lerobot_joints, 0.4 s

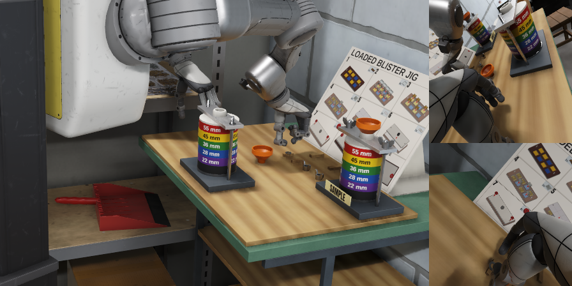R joints 88 8 -114 43 -107 46 -94, 769 36 45, 4 -1 -100, 98 -22 4, 7, tips 17 34 122, 18 67 123, 7 47 80, -11 44 71. L joints 44 56 -48 93 97 -63 -51, 634 264 85, 0 0 -100, -13 99 0, 64, tips 12 -11 134, 25 -91 136, 7 -91 135, -11 -92 131. Torso joints 821. Base. Camera -668 -1013 685, 69 63 -34, 69 -72 6
{"right_j1.pos": 88.4, "right_j2.pos": 8.5, "right_j3.pos": -114.2, "right_j4.pos": 43.1, "right_j5.pos": -107.2, "right_j6.pos": 46.5, "right_j7.pos": -93.8, "right_grip.pos": 7, "right_thumb_x.pos": 17.0, "right_thumb_y.pos": 34.3, "right_thumb_z.pos": 121.9, "right_index_x.pos": 18.3, "right_index_y.pos": 67.2, "right_index_z.pos": 123.3, "right_middle_x.pos": 7.1, "right_middle_y.pos": 47.4, "right_middle_z.pos": 79.8, "right_ring_x.pos": -10.6, "right_ring_y.pos": 43.7, "right_ring_z.pos": 71.0, "left_j1.pos": 44.4, "left_j2.pos": 55.9, "left_j3.pos": -47.8, "left_j4.pos": 92.8, "left_j5.pos": 97.0, "left_j6.pos": -62.7, "left_j7.pos": -50.9, "left_grip.pos": 62, "left_thumb_x.pos": 12.0, "left_thumb_y.pos": -10.8, "left_thumb_z.pos": 134.4, "left_index_x.pos": 24.8, "left_index_y.pos": -90.9, "left_index_z.pos": 135.9, "left_middle_x.pos": 6.9, "left_middle_y.pos": -91.1, "left_middle_z.pos": 135.5, "left_ring_x.pos": -11.5, "left_ring_y.pos": -91.5, "left_ring_z.pos": 131.3, "t1.pos": 820.8, "forward.pos": 0.0, "left.pos": 0.0, "turn_left.pos": 0.0}

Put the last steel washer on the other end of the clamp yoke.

{"right_j1.pos": 85.8, "right_j2.pos": 6.8, "right_j3.pos": -114.6, "right_j4.pos": 39.8, "right_j5.pos": -108.1, "right_j6.pos": 45.0, "right_j7.pos": -94.0, "right_grip.pos": 5, "right_thumb_x.pos": 17.4, "right_thumb_y.pos": 35.4, "right_thumb_z.pos": 122.6, "right_index_x.pos": 18.6, "right_index_y.pos": 66.1, "right_index_z.pos": 123.6, "right_middle_x.pos": 6.6, "right_middle_y.pos": 47.4, "right_middle_z.pos": 80.0, "right_ring_x.pos": -10.6, "right_ring_y.pos": 43.2, "right_ring_z.pos": 71.4, "left_j1.pos": 44.4, "left_j2.pos": 55.9, "left_j3.pos": -47.8, "left_j4.pos": 92.8, "left_j5.pos": 97.0, "left_j6.pos": -62.7, "left_j7.pos": -50.9, "left_grip.pos": 62, "left_thumb_x.pos": 12.4, "left_thumb_y.pos": -10.5, "left_thumb_z.pos": 134.4, "left_index_x.pos": 24.7, "left_index_y.pos": -91.1, "left_index_z.pos": 135.9, "left_middle_x.pos": 6.9, "left_middle_y.pos": -91.3, "left_middle_z.pos": 135.5, "left_ring_x.pos": -11.4, "left_ring_y.pos": -92.1, "left_ring_z.pos": 131.2, "t1.pos": 820.9, "forward.pos": -0.1, "left.pos": -0.1, "turn_left.pos": 0.0}
